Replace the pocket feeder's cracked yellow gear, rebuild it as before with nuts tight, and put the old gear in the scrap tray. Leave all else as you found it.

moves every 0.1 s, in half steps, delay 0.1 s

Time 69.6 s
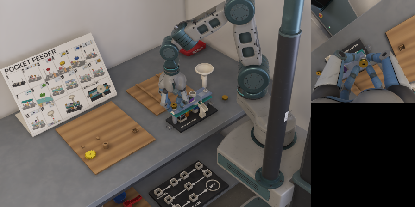C537 R497751582500600500431500572034t500473657i526500657m500526657r474500657e555644571

R500500500500612500500
R500500502500612500500
R500498500500614502500
R500500500500614502500
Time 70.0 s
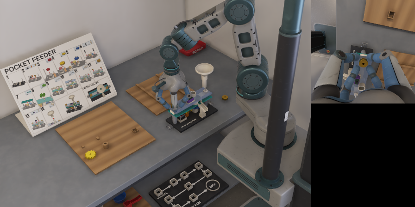C537 R497751582501600500507500600034t500473657i526500657m500526657r474500657e555644570

R502500500500612500500
R500500500500612500500t500504500i496500500m500495500r504500500
R500500500500612500500
R500500500500588500500t500504500i496500500m500495500
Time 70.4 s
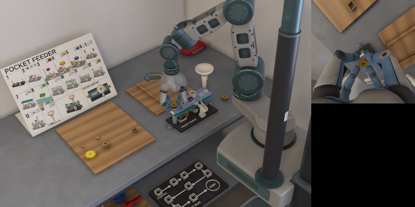C537 R497751582500600500578500562032t500474657i526500657m500525658r475500657e554644569

R500500500500544500500t500504500i495500500m500495500r504500500
Rt500504500m500496500r504500500
Rt500502500i496500500m500499500r504500500
Rt500503498i496500498m500495497r503500498
